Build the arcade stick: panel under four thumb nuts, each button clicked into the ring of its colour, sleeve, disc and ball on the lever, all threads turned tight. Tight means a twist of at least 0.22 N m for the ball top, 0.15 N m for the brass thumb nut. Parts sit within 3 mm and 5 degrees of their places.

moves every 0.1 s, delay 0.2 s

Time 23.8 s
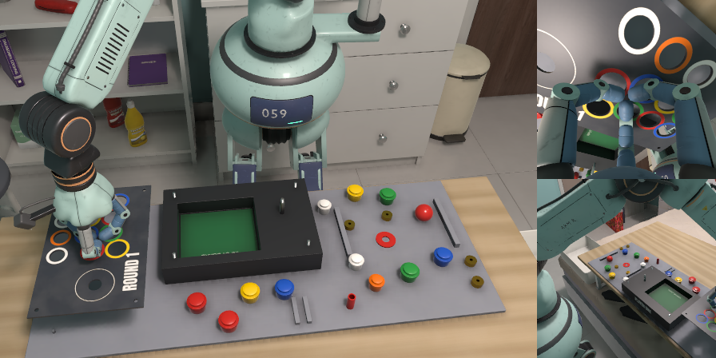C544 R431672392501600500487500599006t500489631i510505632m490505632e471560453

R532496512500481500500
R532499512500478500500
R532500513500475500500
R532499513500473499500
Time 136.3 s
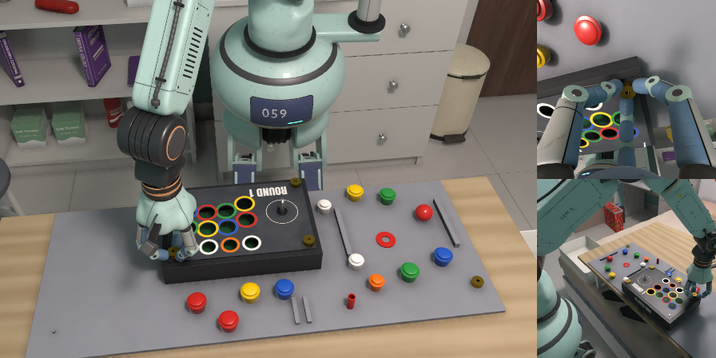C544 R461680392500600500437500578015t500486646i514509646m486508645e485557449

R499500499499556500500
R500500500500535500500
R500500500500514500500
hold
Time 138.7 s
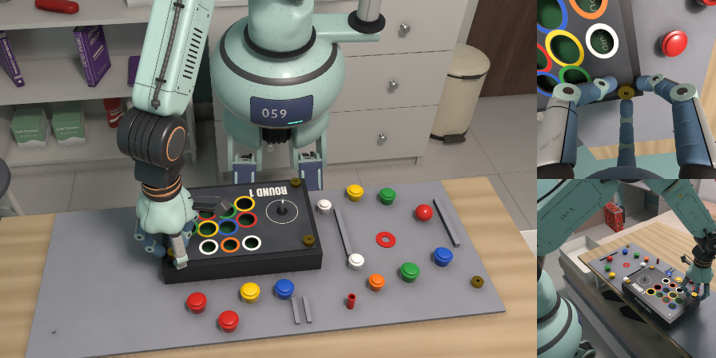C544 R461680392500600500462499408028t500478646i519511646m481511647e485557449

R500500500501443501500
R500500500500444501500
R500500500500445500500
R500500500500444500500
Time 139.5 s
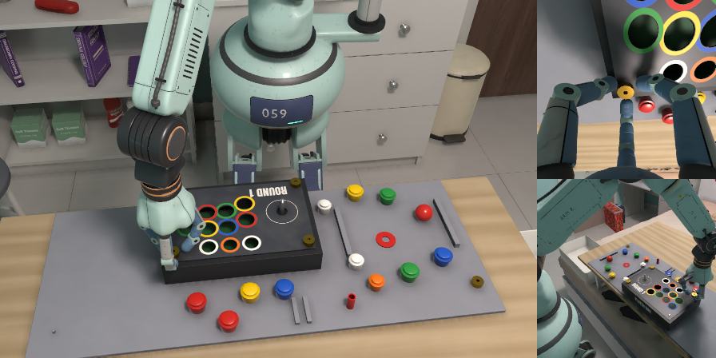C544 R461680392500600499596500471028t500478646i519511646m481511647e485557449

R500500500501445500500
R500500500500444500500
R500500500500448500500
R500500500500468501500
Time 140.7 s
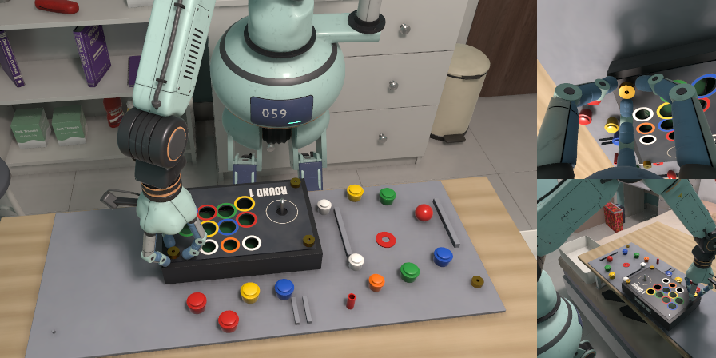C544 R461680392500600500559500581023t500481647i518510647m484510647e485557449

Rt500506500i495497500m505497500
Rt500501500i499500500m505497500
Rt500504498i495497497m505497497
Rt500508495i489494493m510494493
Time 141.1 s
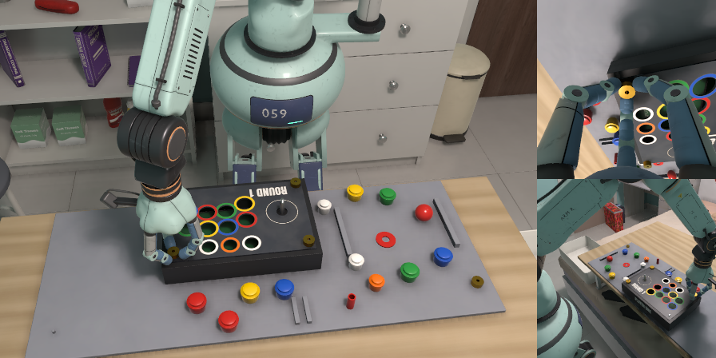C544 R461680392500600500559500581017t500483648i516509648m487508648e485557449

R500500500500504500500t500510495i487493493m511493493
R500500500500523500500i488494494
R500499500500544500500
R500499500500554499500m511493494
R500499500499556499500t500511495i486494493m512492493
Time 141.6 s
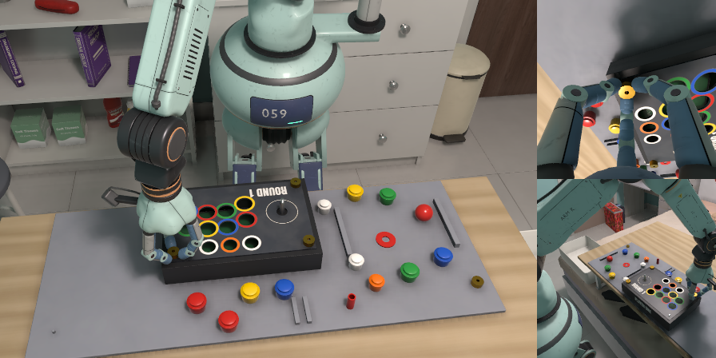C544 R461681392500600500576500565015t500484647i515507646m488508647e485557449

R500499500500556500500t500512494i485493492m514491491
R500499500500555500500i484493492
R500499500500557500500
R500499500500556500500t500512494
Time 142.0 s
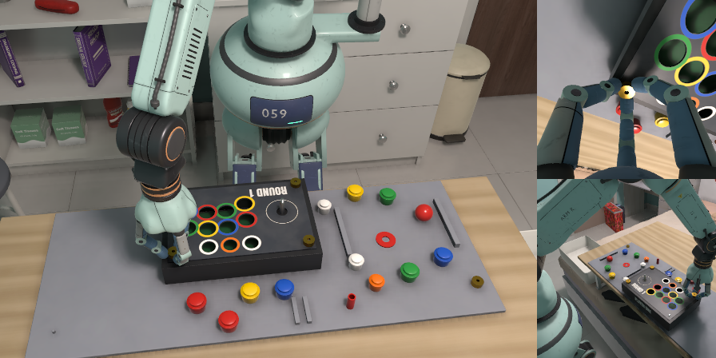C544 R460681392500600500599500488015t500484647i515507646m488508646e485557449

R500499500500556499500
R500499500499556499500
R500499500499556500500
R500499500500555500500
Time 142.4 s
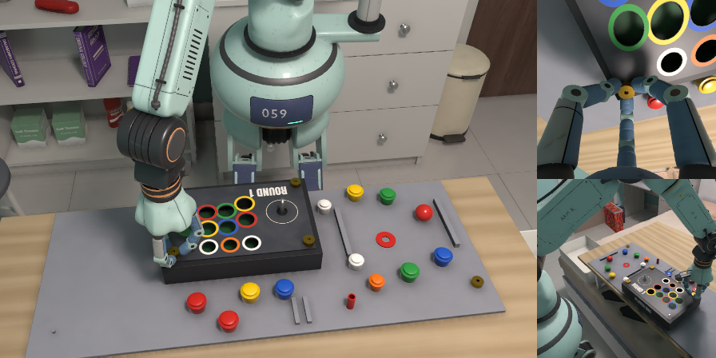C544 R460681392500600500557500418015t500484646i514507646m488508646e485557449

R500499500500556500500
R500499500500556500500
R500499501499556499500
R500499501499556499500
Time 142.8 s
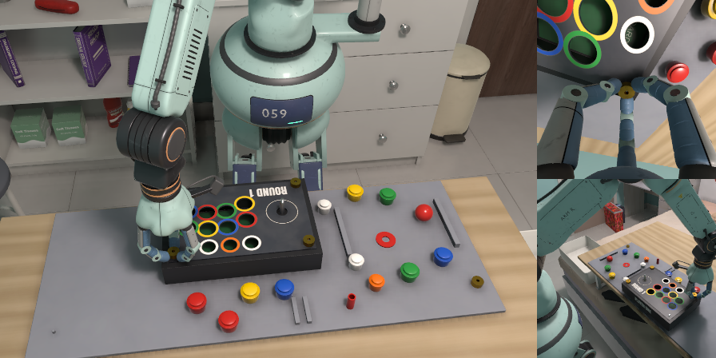C544 R460681392500600500478500402015t500485646i514507646m488508646e485557449

R500499500500555500500m514490491
R500499500500556500500
R500499500500557500500
R500499500499555500500
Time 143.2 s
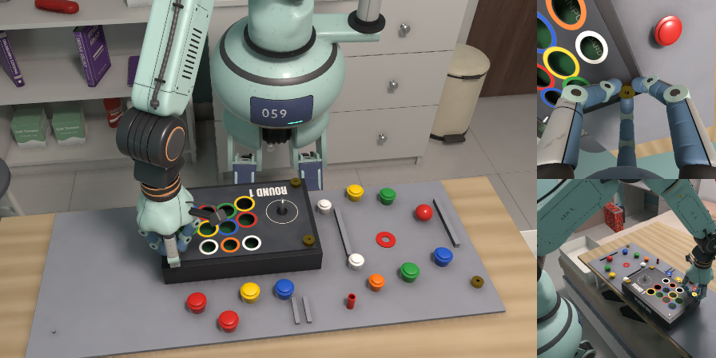C544 R460681392500600500419500441015t500485646i514507647m488508646e485557449

R500499500499556500500
R500499500500556499500
R500499500500556499500
R500499500500556500500
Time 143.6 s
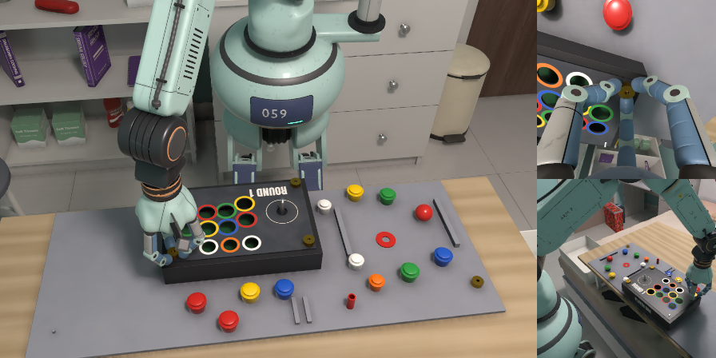C544 R460681392500600500405500531015t500485646i514507647m487508646e485557449

R501499500500556500500
R501499500499557500500i484494491m514490491
R500499500499557500500
R500499500500552500500
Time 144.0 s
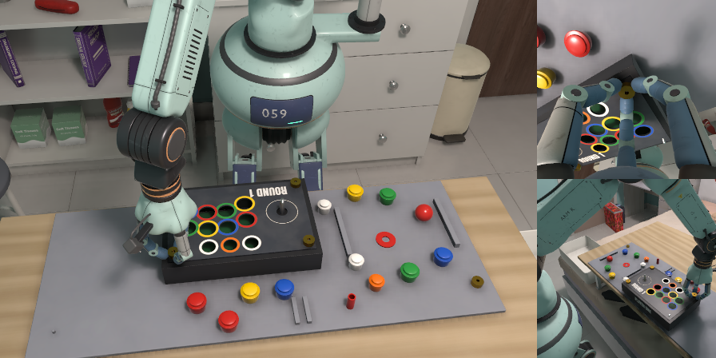C544 R461681392500600500459500591015t500485646i514507647m487508646e485557449

R500499500500532500500
R501499500500512500500
R501499500500502500500
hold
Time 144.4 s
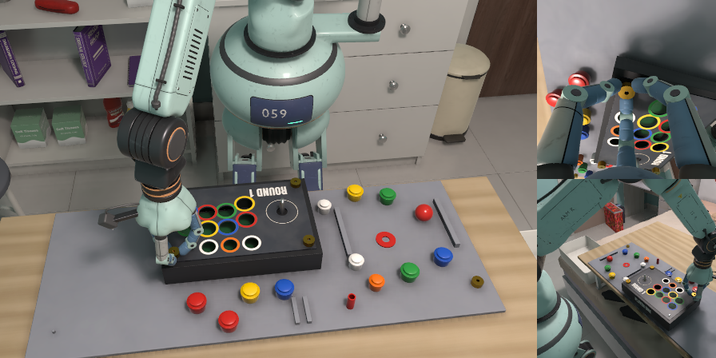C544 R460681392500600500517500599015t500485646i514508646m487507647e485557449

Rt500509496i488495494m511492494
Rt500503499i496498498m504497498
R500499500500496500500t500499500i501500500m499501500
R500499500500477500500t500497500i502502500m497502500
R500499500500456500500t500495500i504502500m496502500
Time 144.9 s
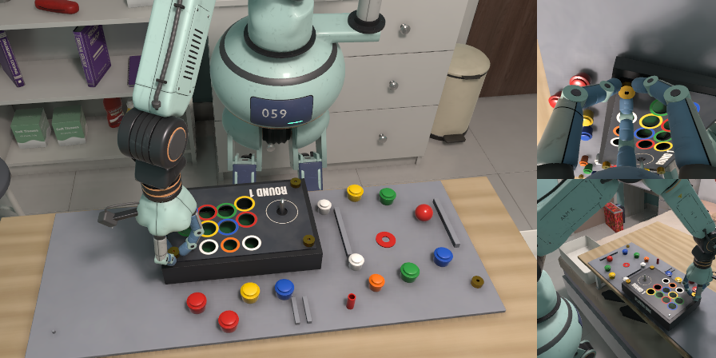C544 R461681392500600500518500598016t500484647i515508647m487508647e485557449

R500500500500446500500t500494500i505503500m494503500
R500500501500444500500t500496500i503502500m496502500
R499500501500444501500
R499500500500444501500
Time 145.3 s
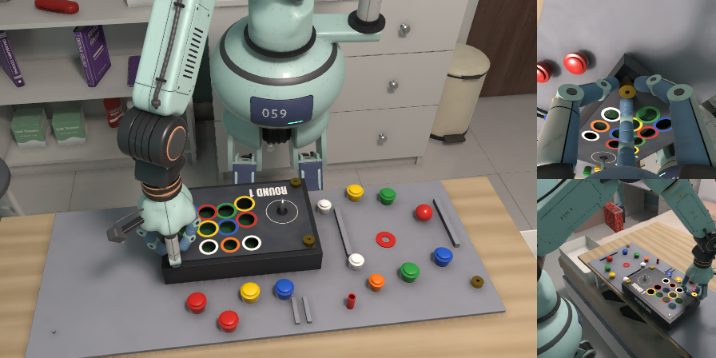C544 R461680392500600499456501590027t500478647i519511647m482510647e485557449

R500501499501444500500
R500500500501443500500
R500500500500444500500
R500500500500445500500
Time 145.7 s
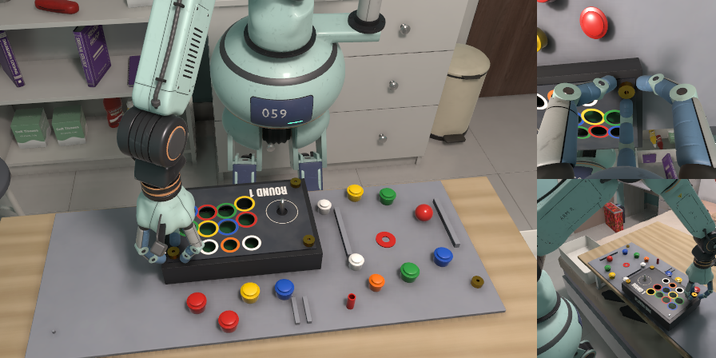C544 R460681392500600500404500527029t500477647i519511647m481511647e485557449

R500500500500444501500
R500500500500445501500
R500500500500444500500
R500500500501444500500
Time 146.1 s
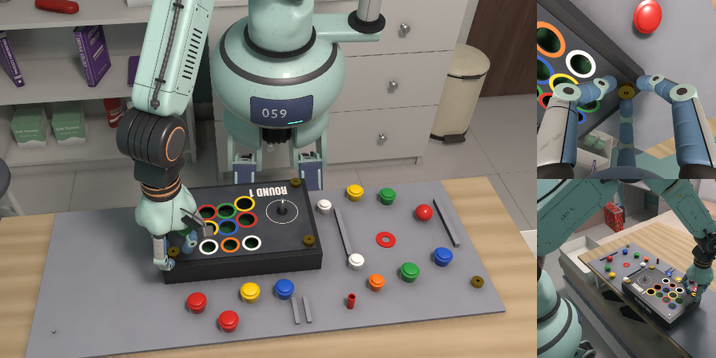C544 R460680392500600499415499447029t500477647i519511647m481511647e485557449

R500500500501443501500
R500500500500444500500
R500500500500444500500
R500500500500444500500
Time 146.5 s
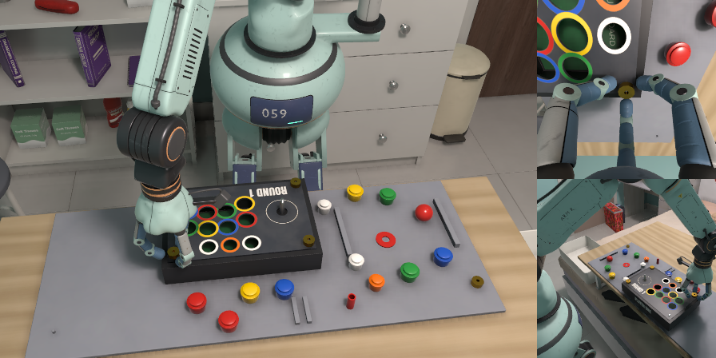C544 R461681392500600500482500402029t500477647i519511647m481511647e485557449

R500500500500444501500
R500500500500445501500
R500500500501444501500
R500500500501444500500
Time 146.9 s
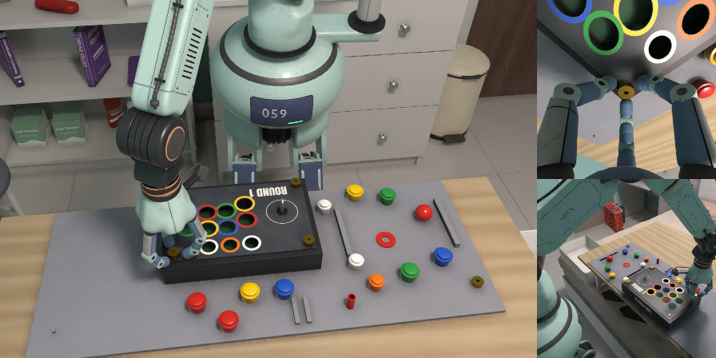C544 R460681392500600499561500421029t500477647i519511647m481511647e485557449

R500500500500443500500
R500500500500444500500
R500500500500444501500
R500500500500445501500
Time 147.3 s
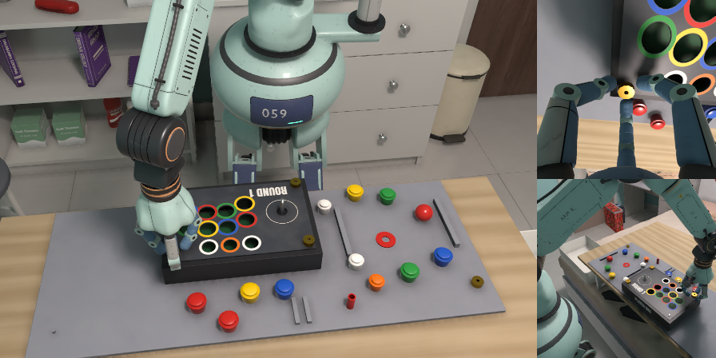C544 R460681392500600500598500481029t500477647i519511647m481511647e485557449

R500500500500444500500
R500500500500448500500
R500500500500468501500
R500500500500487501500
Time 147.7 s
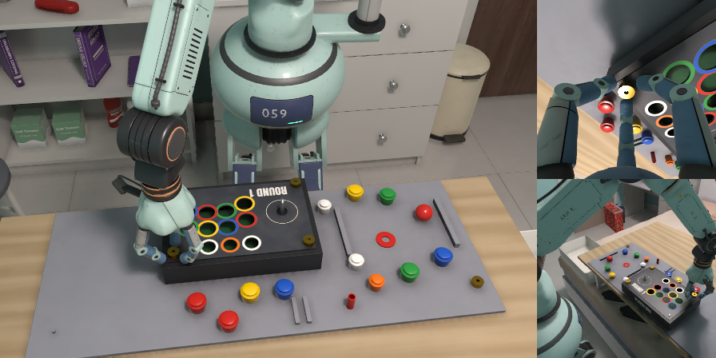C544 R460681392500600500574500567029t500477647i519511647m481511647e485557449

hold
hold
Rt500505500i495497500m505497500
hold
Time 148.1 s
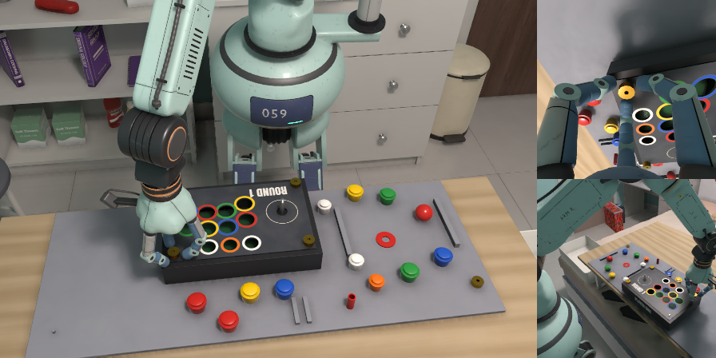C544 R460681392500600500559501581029t500477647i519511647m481511647e485557449

Rt500505500
Rt500505500i495497500m505497500
Rt500505500i495497500m501500500
Rt500501499i499499499m502499499
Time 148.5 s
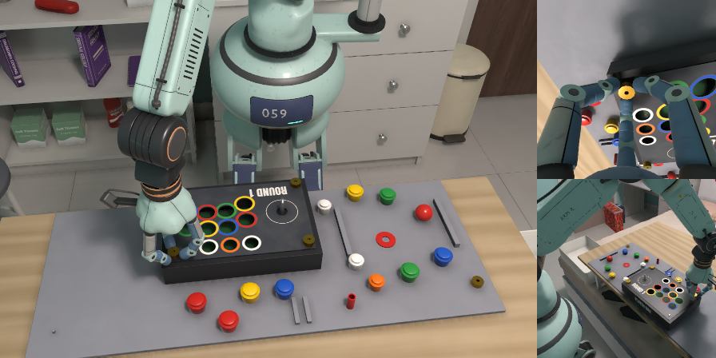C544 R460681392500600500559501581018t500483647i515509647m485508647e485557449

R500500500t500505497i493496496m508496496
Rt500509495i489494493m513493493
R500500500500504499500
R500499500500523499500m511494494
R500499500500544500500
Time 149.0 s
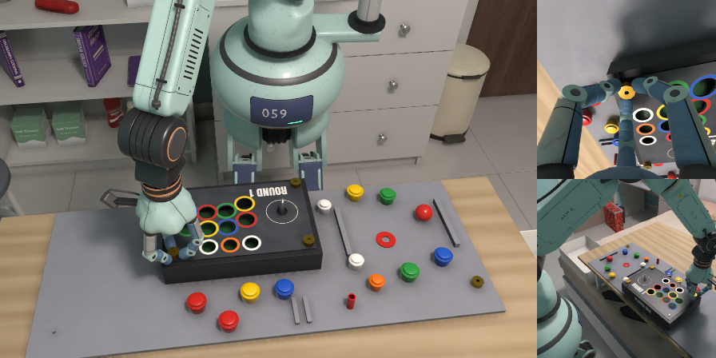C544 R461681392500600500561500579015t500484646i514508646m486507647e485557449

R500499500500554500500i488494494m511494494
R500499500500556500500t500509496i487493493m513493493
R500499500500556500500t500511495i485492492m514492492
R500499500500556500500i485492491
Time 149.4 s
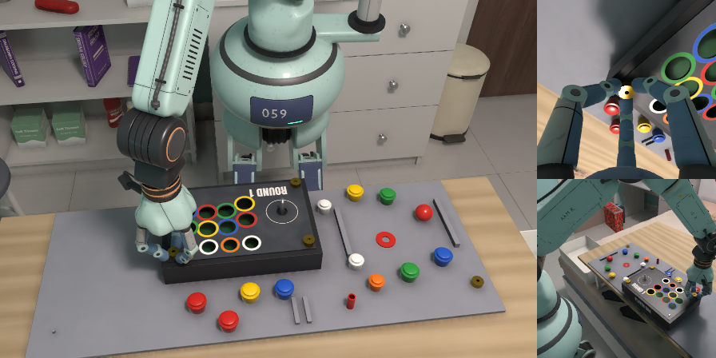C544 R460681392500600500598500518015t500485646i514508646m487508646e485557449

R500499500499555499500m514492492
R500499501499556499500i484492491
R500499500500556500500
R500499500500556500500
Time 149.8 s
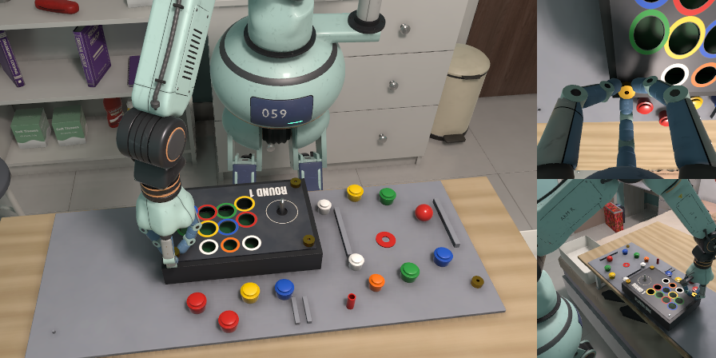C544 R460681392500600499580499440015t500485646i514507646m487507646e485557449

R500499500500556499500
R500499500500556499500
R500499500500556500500
R500499500499556500500
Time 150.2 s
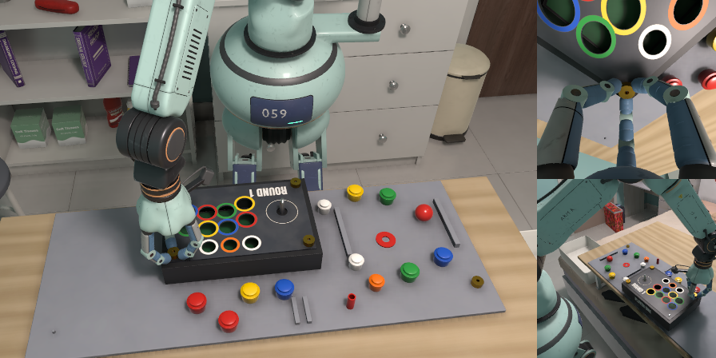C544 R460681392500600500509500400015t500485646i514508646m487507646e484557449

R500499500499556500500
R500499500500556499500
R500499500500556499500
R500499500500557500500
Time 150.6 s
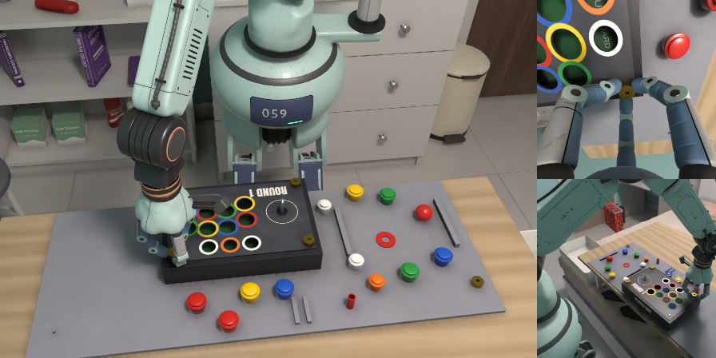C544 R460681392500600500433500426015t500485646i514508646m487507646e485557449

R500499500500556500500
R500499500499556500500
R500499500499557500500
R500499500500557500500
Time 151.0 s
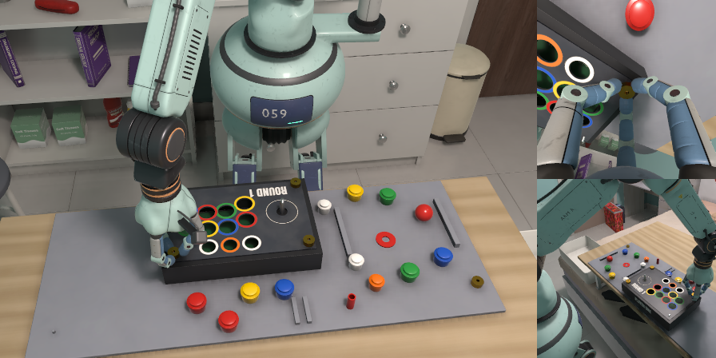C544 R460681392500600500400500500015t500485646i514508646m487507646e485557449

R500499500500555500500
R500499500500556500500
R500499500499556500500
R500499500499555500500
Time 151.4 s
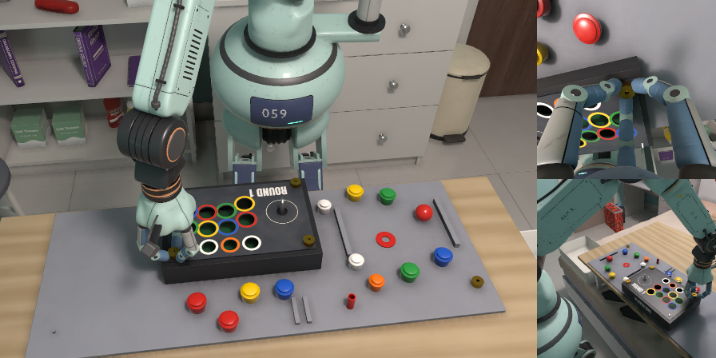C544 R461681392500600500434500575015t500485646i514508646m487507646e485557449

R500499500500556500500
R499499500500553499500
R500499500500534500500
R500499500500512500500
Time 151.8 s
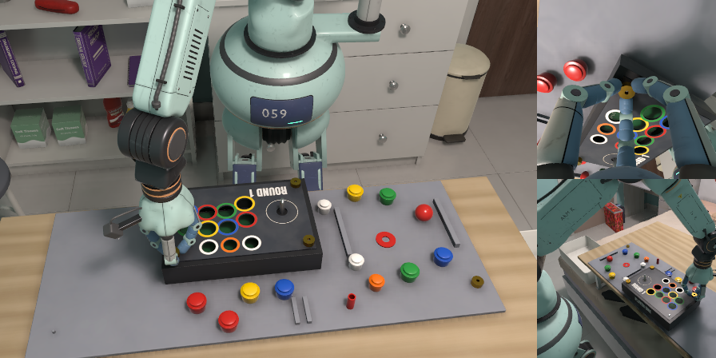C544 R461681392500600500509500600015t500485646i513508646m487507646e485557449

hold
Rt500508496i489494494m510495495
hold
hold
R500498500
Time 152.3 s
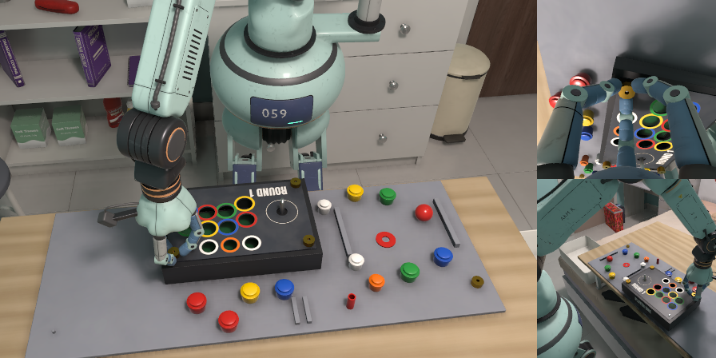C544 R461681392500600500519500598015t500485646i514508646m487507647e485557449

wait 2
Rt500506497i491496496m508496496
R500498501500496500500t500502499i497498499m503499499
R500498501500477500500t500499500i501500500m499501500
R500499500500457501500t500497500i503501500m497502500
R500499500500446501500t500495500i504502500m496503500
R500500500500445500500t500494500i505503499m495503499
